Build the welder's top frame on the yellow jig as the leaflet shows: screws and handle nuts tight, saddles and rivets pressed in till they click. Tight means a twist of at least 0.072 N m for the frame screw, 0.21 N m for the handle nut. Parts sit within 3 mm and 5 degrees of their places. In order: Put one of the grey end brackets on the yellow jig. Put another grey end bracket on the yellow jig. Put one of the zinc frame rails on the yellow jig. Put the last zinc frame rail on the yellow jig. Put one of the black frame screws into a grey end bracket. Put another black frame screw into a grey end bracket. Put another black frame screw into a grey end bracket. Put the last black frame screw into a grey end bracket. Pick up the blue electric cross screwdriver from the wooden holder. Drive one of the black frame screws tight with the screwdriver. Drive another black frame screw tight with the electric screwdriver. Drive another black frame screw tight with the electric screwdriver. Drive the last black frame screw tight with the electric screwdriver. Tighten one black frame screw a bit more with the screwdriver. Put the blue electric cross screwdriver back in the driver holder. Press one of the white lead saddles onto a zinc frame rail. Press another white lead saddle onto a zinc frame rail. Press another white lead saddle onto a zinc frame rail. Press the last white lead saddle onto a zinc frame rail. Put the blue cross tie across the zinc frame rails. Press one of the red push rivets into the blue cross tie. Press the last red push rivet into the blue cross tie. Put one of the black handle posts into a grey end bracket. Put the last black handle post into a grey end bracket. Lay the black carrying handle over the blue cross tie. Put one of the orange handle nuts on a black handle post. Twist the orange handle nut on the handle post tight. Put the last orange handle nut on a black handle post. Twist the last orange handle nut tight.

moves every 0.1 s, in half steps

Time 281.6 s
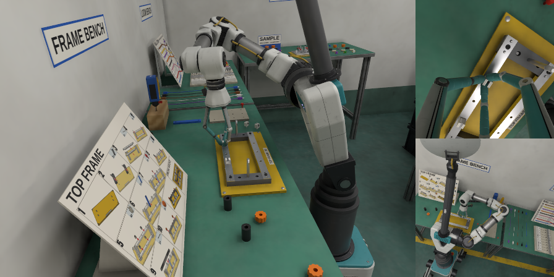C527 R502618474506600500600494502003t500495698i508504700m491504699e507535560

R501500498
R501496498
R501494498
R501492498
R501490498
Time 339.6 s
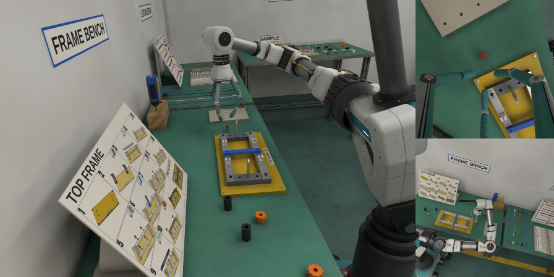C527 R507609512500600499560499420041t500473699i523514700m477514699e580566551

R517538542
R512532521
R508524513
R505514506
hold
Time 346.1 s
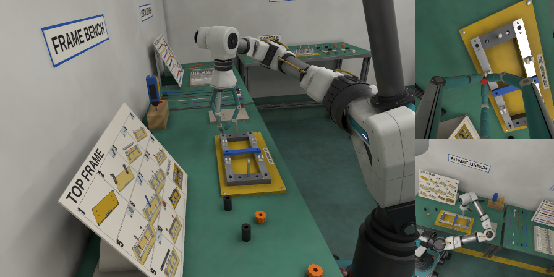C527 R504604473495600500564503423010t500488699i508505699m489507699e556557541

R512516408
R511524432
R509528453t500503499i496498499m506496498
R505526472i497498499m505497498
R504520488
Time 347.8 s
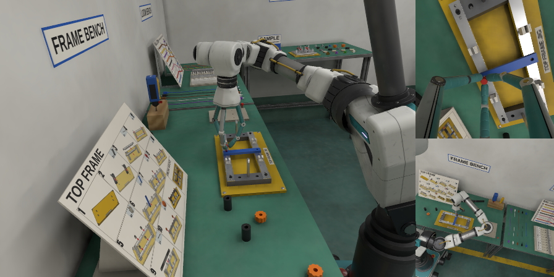C527 R505612459495600501564503423010t500488699i508505699m489506699e546556536

hold
R501502498
hold
R502502497
R502502497
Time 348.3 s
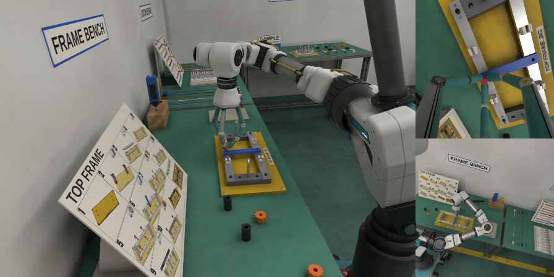C527 R505613459495600501564503423008t500489699i508505699m490506698e546556536

R501502498
R503502500t500503499i497497499m504498499
R502504501
Ri496497499m505498499
R500504500t500504499i494497499m505496499
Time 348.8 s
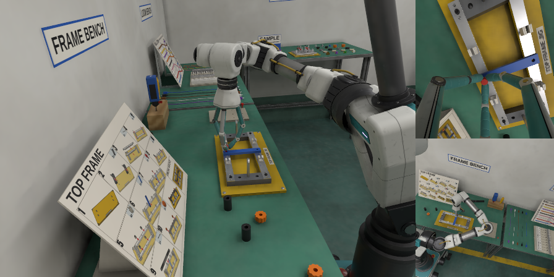C527 R505614459495600501564503423007t500490699i508504699m491506698e546557536

R500504500i494497498
hold
hold
R501502498
hold
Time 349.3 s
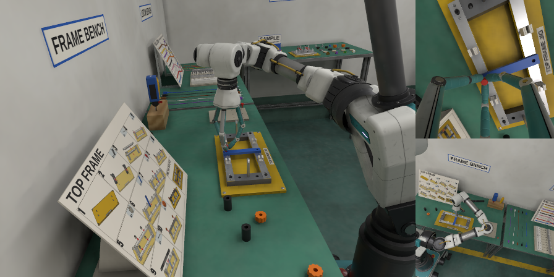C527 R505614459495600500564503423007t500490698i508504699m491506698e546557536

R501500498
R501496498
R501494498
R501494498
R501492498
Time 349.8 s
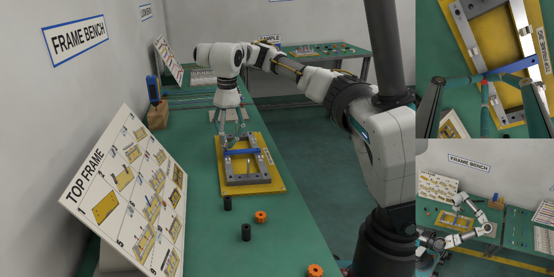C527 R505613459495600501564503423007t500490699i508504699m491506699e546557536

hold
hold
R502496497
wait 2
R500498497502500497500
R498500496504500491500
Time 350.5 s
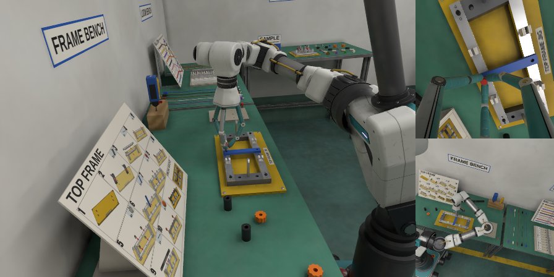C527 R505613459496600501564503423007t500490699i508504699m491506699e546556536

R496500495504500488500
R499502494502500487500
R501500496501500491500i494498498m505496498
hold
hold
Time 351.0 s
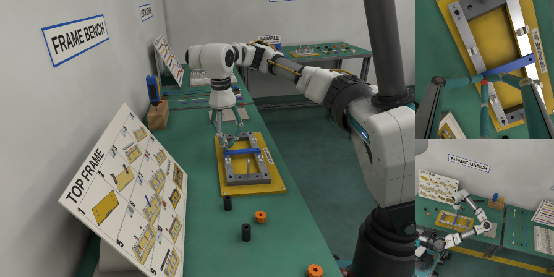C527 R505613459504600502564499423007t500490699i507504699m490505699e542556533

hold
R503498500
hold
R503500500
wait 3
R502498497
hold
hold
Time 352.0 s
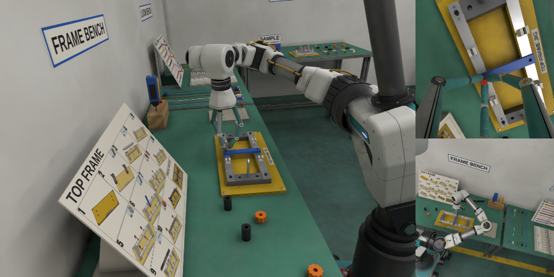C527 R505614459504600502564499423007t500490699i507504699m490505699e543556533

R502500497
hold
hold
Ri496497499m506497498
R501498498
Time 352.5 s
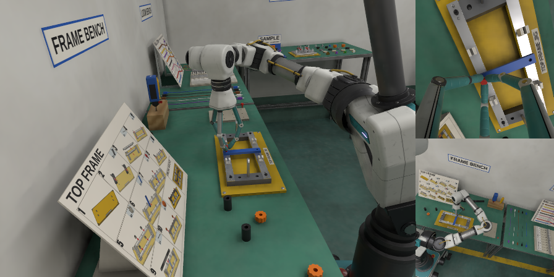C527 R505614459504600502564499423005t500491698i506504699m491505699e542557533

hold
hold
R501500498
hold
R502502497
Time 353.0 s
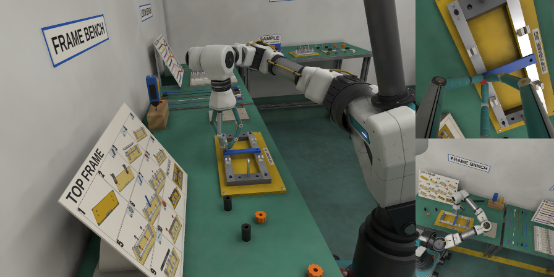C527 R505614459504600502564499423004t500491698i506503699m492505698e542557533

hold
R501500498
R501500498
R501500498
Ri498500499m503497498
